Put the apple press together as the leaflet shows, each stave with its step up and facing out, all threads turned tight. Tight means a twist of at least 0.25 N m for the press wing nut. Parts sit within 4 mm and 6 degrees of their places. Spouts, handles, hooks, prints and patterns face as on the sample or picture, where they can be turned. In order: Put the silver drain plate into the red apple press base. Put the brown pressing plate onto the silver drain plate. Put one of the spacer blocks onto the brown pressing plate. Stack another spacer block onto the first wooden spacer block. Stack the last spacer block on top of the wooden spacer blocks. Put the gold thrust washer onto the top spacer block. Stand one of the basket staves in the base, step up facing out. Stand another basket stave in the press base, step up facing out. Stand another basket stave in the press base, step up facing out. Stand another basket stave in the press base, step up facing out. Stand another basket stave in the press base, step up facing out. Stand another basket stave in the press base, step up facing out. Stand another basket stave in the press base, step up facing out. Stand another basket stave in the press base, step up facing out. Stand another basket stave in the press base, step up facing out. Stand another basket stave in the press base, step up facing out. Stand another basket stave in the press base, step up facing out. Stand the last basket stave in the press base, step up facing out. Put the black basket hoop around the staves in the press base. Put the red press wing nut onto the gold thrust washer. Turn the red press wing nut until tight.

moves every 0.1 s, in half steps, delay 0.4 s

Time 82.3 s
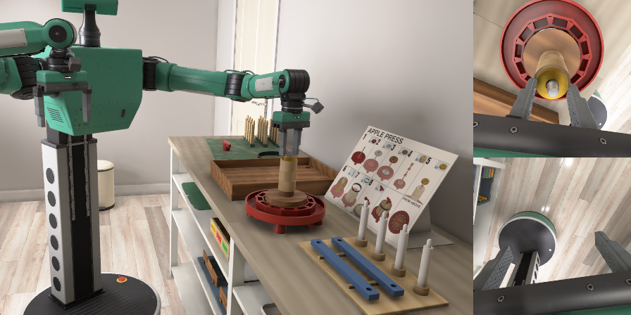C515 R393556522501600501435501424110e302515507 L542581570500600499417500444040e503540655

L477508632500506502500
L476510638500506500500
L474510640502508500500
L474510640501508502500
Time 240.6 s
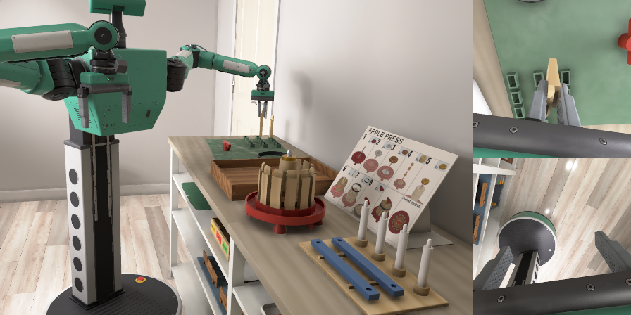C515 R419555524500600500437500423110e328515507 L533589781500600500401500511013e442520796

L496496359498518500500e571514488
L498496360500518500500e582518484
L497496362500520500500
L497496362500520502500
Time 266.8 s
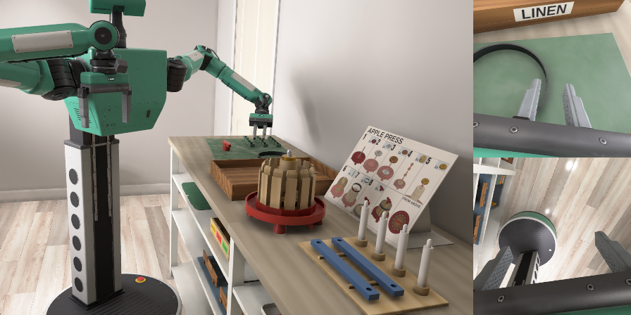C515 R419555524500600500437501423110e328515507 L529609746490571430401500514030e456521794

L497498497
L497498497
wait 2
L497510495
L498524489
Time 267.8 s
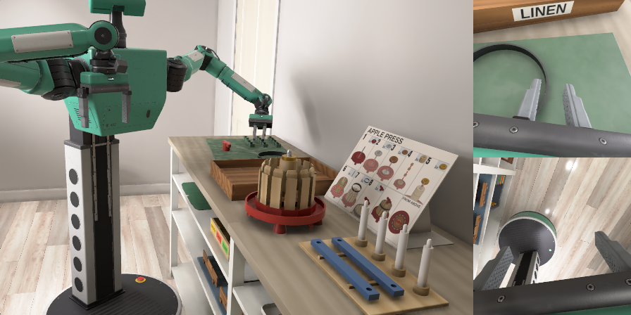C515 R419555524500600500437501423110e328515507 L528612745490571430401500515030e457522794

L497536495
L496522499
L496510501
hold
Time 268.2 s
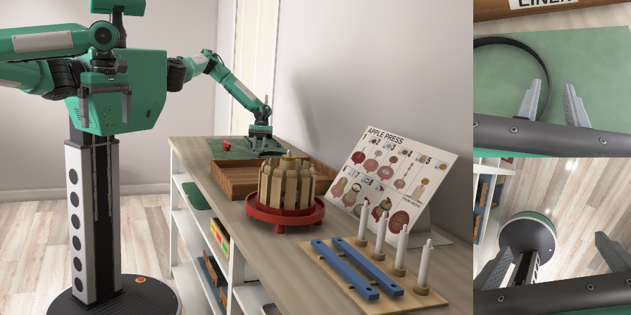C515 R419555524500600500437501423110e328515507 L529623741490570430401500514030e463525793

hold
L500496500500500500470
hold
L498498500
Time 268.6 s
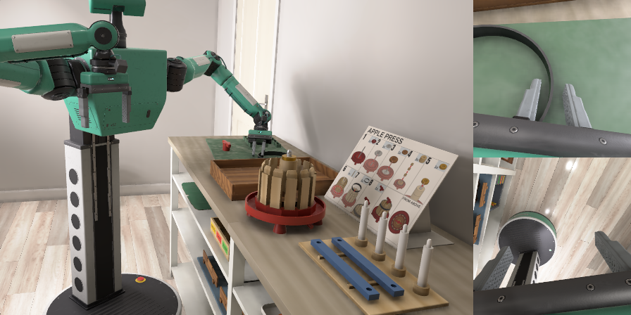C515 R419555524500600500437501423110e328515507 L528628740490571430401500514030e466527792

hold
hold
hold
L498484500
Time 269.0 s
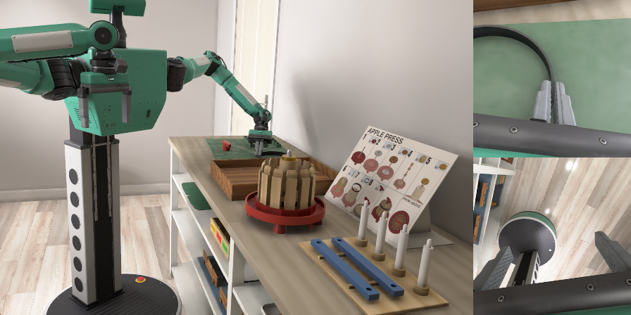C515 R419555524500600500437501423110e328515507 L529628740490571430401500514004e466527792

L497466497
L497438487
L496414472
L495412441e472474504
L494426410499502498500e487486501
L494444386
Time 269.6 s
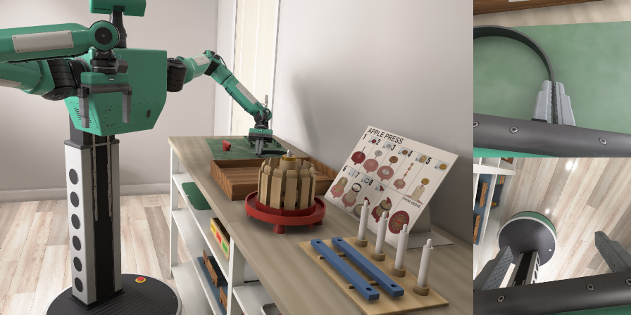C515 R419555524500600500437500423110e328515507 L529624740490571430401499514004e463524793

L494454375498504500500
L493458371
L493460371
L493460373499502498500
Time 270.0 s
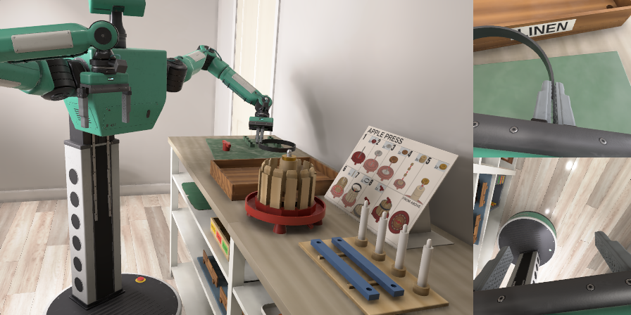C515 R419555524500600500437501423110e328515507 L528608726490571431401500514004e461520793

L493458373
L493458373499502498500
L493460371
L493460371497502497500
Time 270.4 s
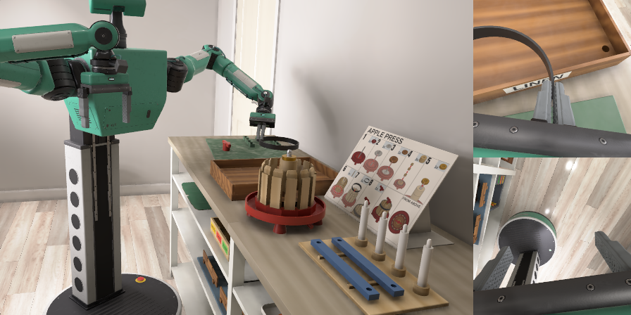C515 R419555524500600500437500423110e328515507 L527600698488571431401499516004e471520789

L493460371496502499500
L493458373498502500500
L493458373499502498500
L493458371499502498500
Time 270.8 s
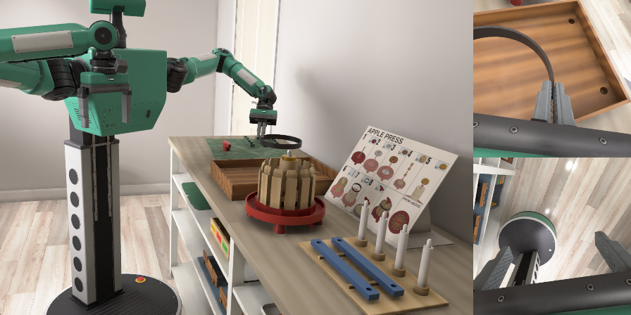C515 R419555524500600500437501423110e328515507 L526593675488571431401499517004e482524784

L493460373e590558404
L495460373499502498500e587542391
L493458373
L493460373499502498500
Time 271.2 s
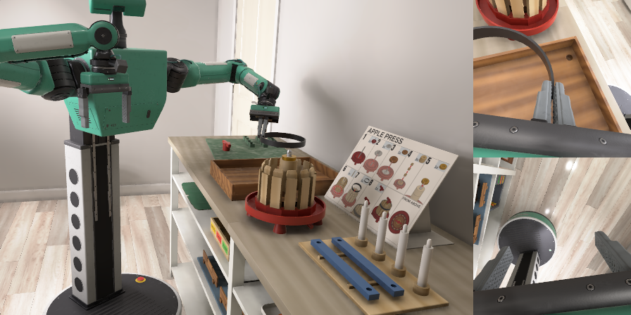C515 R419555524500600500437501423110e328515507 L525585647487571431402499518004e501536772

L493458373498502500500
L493460373
L493460373499502498500
L493462381
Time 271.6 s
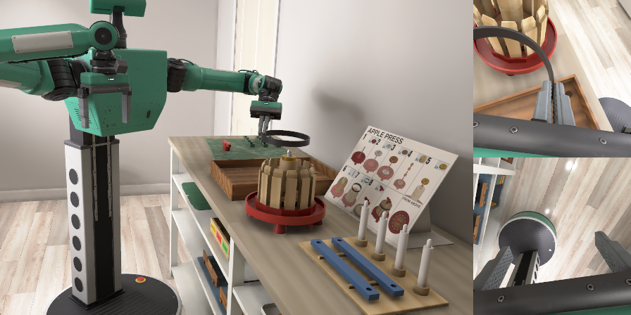C515 R419556524500600500437500423110e328516507 L524578620486571431402499520004e519546750

L494468392497502497500
L497486417e511496416
L498508446
L500524475
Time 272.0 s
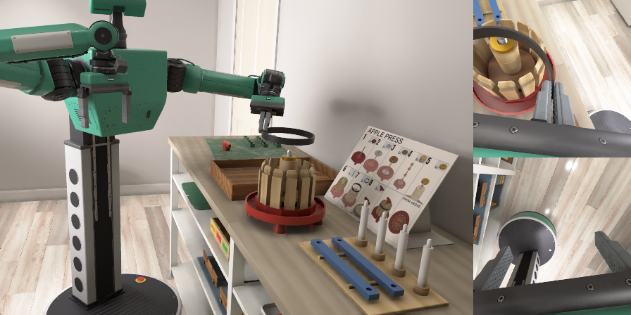C515 R419555524500600500437501423110e328515507 L523570593484571431402499521004e530550722

L499528494
L501518502
hold
hold
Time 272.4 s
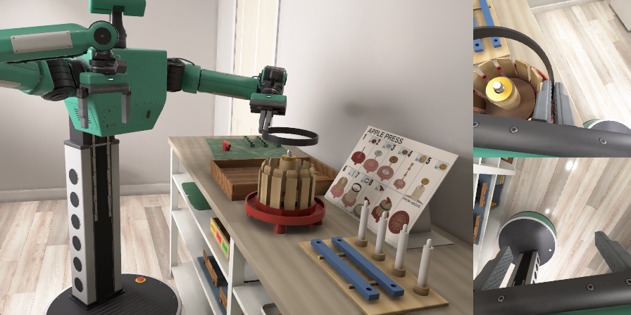C515 R419556524501600500437501423110e328515507 L522568574484571431402500522004e533549703

hold
hold
hold
L501496506
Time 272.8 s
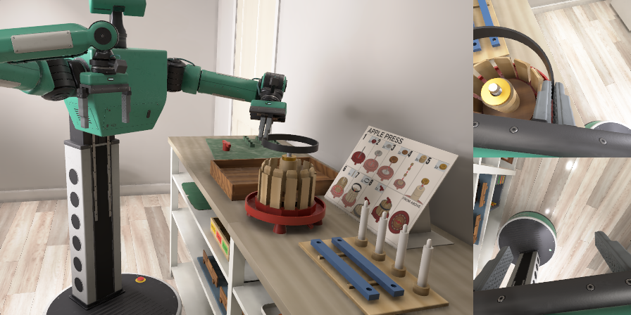C515 R419555524501600500437501423110e327515507 L522572572484570431402500522004e533551702

hold
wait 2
L500512502499500496500
L498530500
L499546498499500496500
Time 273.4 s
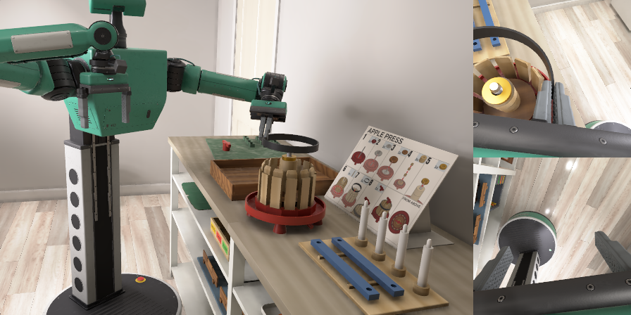C515 R419555524500600500437501423110e328515507 L522572573484570431402500522004e533551702

L499554498501500494500
L498546500
L498530501
L500520502
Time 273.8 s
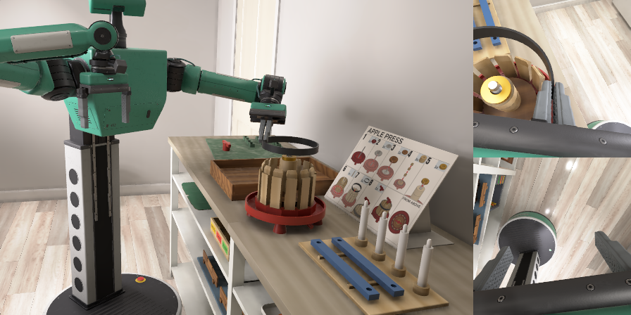C515 R419556524501600500437501423110e328515507 L522575572485570431402501522004e533552702

L500518502500500500500
L500516502501500504500
L500510502500500508500
L500502502
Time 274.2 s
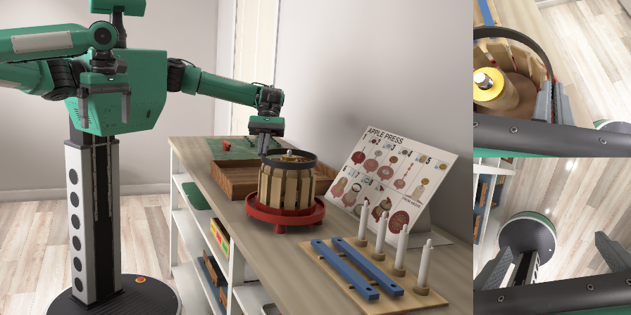C515 R419556524500600500437501423110e328515507 L522586572486571431403503522004e532557702

hold
L499496504
hold
hold
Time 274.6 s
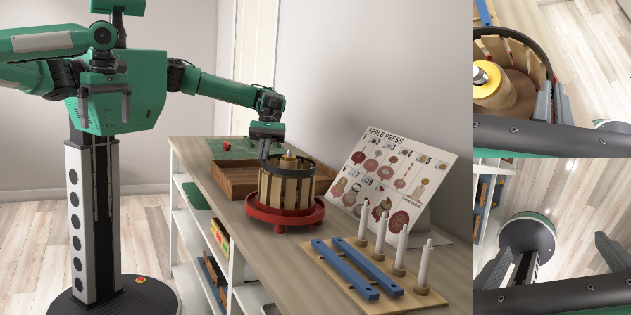C515 R419556524500600500437501423110e328515507 L522589572483571432403498522004e531559702

L500498502500500500510
L500498502500500500506
hold
hold
hold
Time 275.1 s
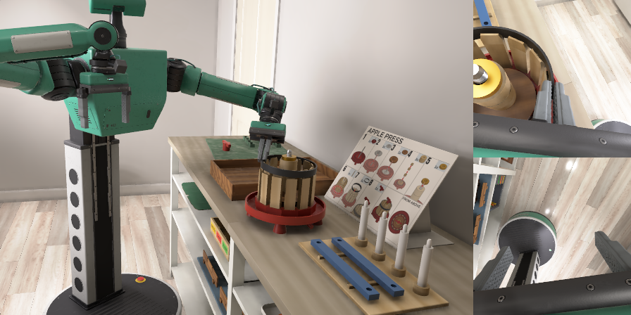C515 R419555524500600500437501423110e328515507 L522589572483571432402498522005e531559702

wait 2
L500484502
L499468506
L500458518502500500500
L501462539504498499500
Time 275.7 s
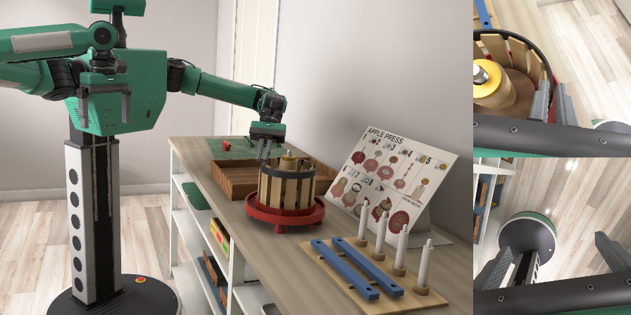C515 R419556524500600500437501423110e328515507 L523589572483571432402498522010e531559702

L505478573507496497500
L509498603509492498500e493476585
L514510626513490499500
L513512639515492497500
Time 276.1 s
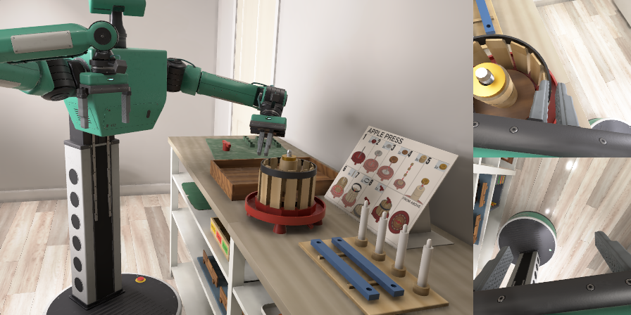C515 R419556524500600501437501423110e328515507 L523582575484572433402498521010e532555705

L512514642515492497500
L510516642515490499500
L508516642515490499500
L504516643516490500500
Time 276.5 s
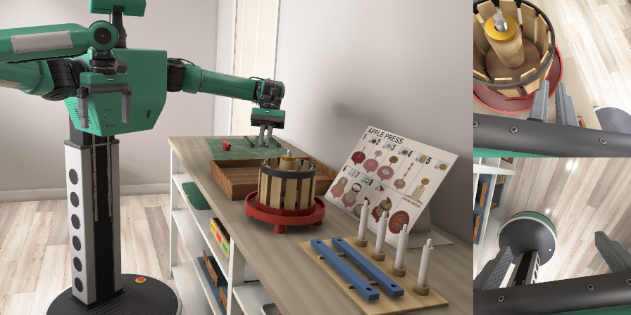C515 R419555524501600500437501423110e328515507 L526583600489578438401498515010e529550726

L499516644516490500500
L495518643516490500500
L493520642517490498500
L490520641516490500500
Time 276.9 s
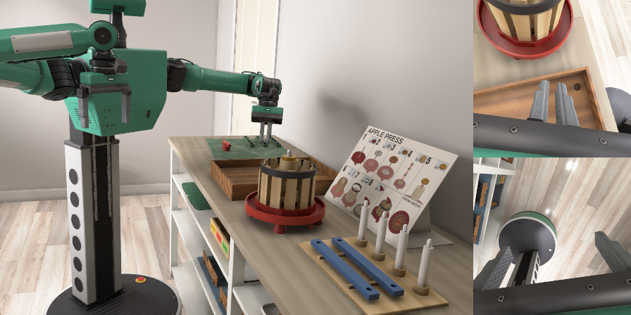C515 R419555524501600500437501423110e328515507 L528586629494584446400498508010e518545751

L486520640516490500500
L481522641516490500540e396450576
L477522641516490500540e392452565
L474522638516490502540e393452553
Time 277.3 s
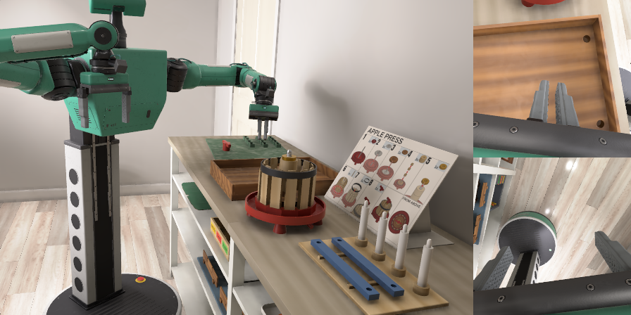C515 R419555524500600500437501423110e328515507 L527590655499589454400499501010e505538768

L470524637516490502527e391450544
L466524636516490502500e391450534
L462524635516490502500e391450526
L458526634516490502500e395454517
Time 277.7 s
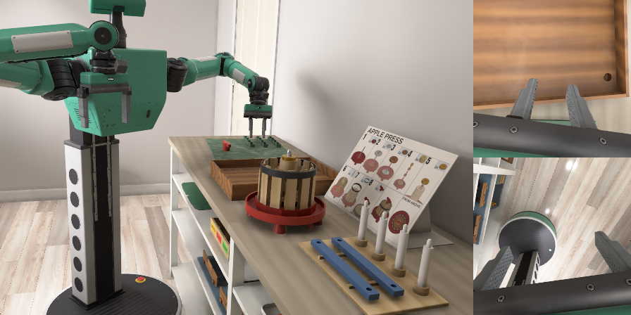C515 R419555524500600500437501423110e328515507 L523595689502594466400499492051e477524787

L455526631516490502500e399456509
L453526631516490502500e407458501
L449528630516490504500e415464496
L445528631516488504500e415464493
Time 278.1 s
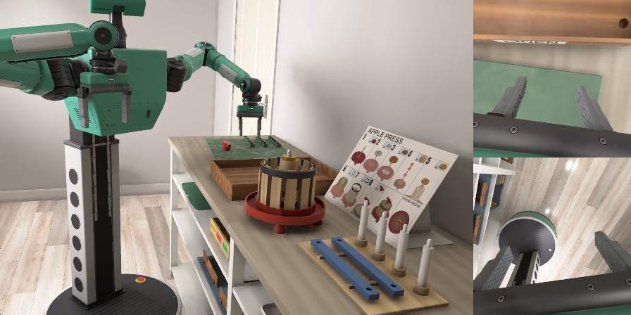C515 R419555524500600500437501423110e328515507 L515600717503597476401499485066e453514793

L443528628516490504500e427470489
L442528626516490504500e435472487
L445526614516490504500e447478488
L452522602514492503500e457484490
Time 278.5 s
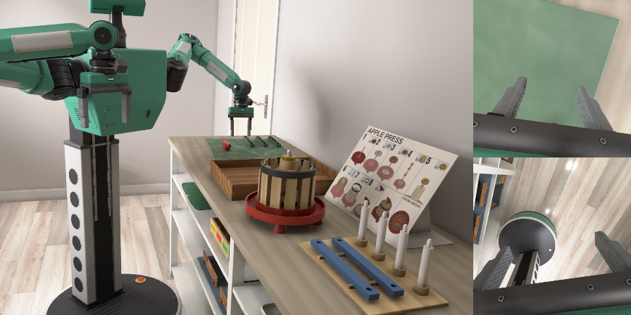C515 R419555524500600500437501423110e328515507 L505606745502599487403499477066e434506793

L466516574510494502500e475488492
L479510546e496482493
L489504522e506482493
L494500507502500500500e505492497
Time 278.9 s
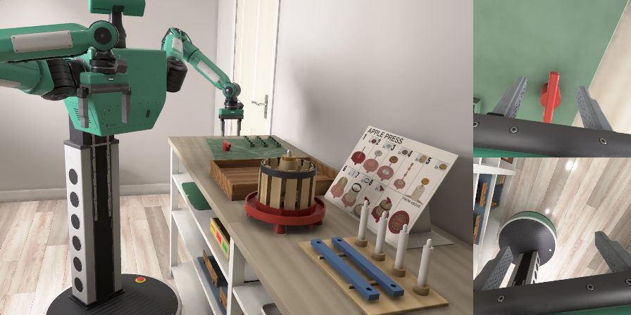C515 R419555524500600500437501423110e328515507 L493612769501600497404500471066e422502791

Le504498499
L500498498
hold
hold
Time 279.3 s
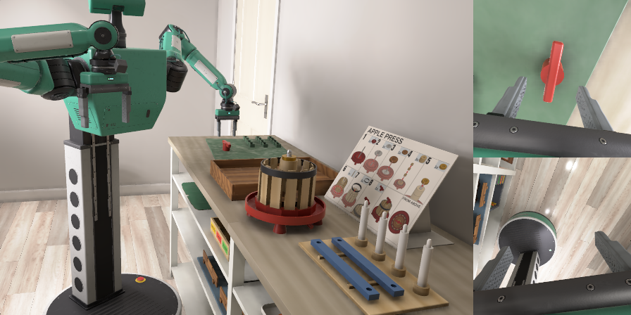C515 R419555524500600500437501423110e328515507 L491613775500600500405500469066e421499790

hold
hold
L498500500
hold
hold
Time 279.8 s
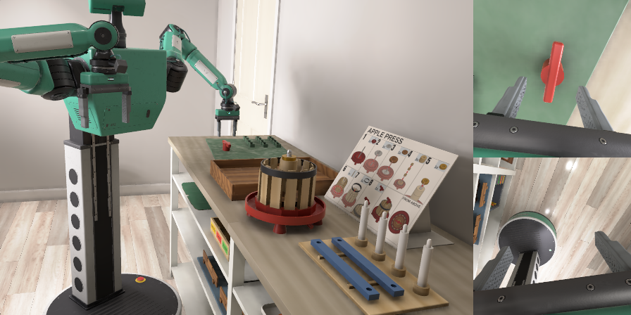C515 R419555524500600500437501423110e328515507 L491613775500600500405500469066e421499790

hold
L498508500e512498501
L499520498e529492501
L500540498e547494503
L500554500500498500500e550510507
L500552500
L498540501
L496526501
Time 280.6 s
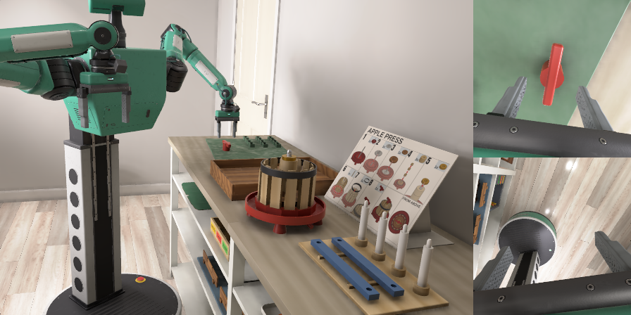C515 R419555524501600500437501423110e328515507 L491615774500600500405500469066e424498790

L498516500
L500508500
hold
hold
